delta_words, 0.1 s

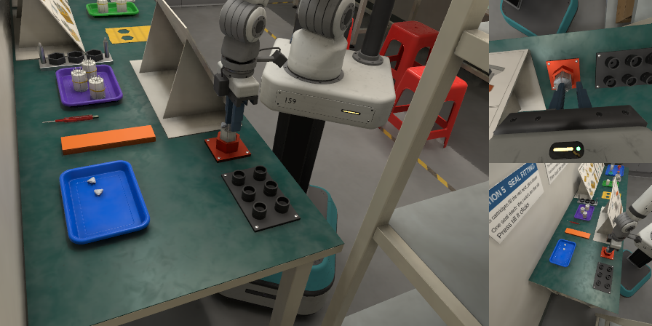R 23 493 755, 0 100 0, 41 0 -91, 21. Camera 579, 6 62 78, 100 -10 0

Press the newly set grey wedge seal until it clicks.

R right 5 down 2 near 10 tipaway 0
